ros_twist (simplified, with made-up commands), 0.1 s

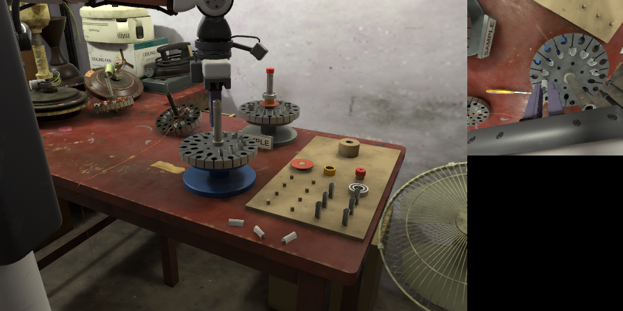R 684 -69 114, 0 2 -100, -90 -44 0, 10. Base. Camera 9 -319 354, 87 28 -41, 30 -95 -1

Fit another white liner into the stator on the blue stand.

twist: {linear: {x: 0.004, y: 0.004, z: -0.009}, angular: {x: 0.06, y: 0.01, z: 0.00}}
gripper: {position: 0.008}
cmd_vel: {linear: {x: 0.000, y: 0.000}, angular: {z: 0.00}}
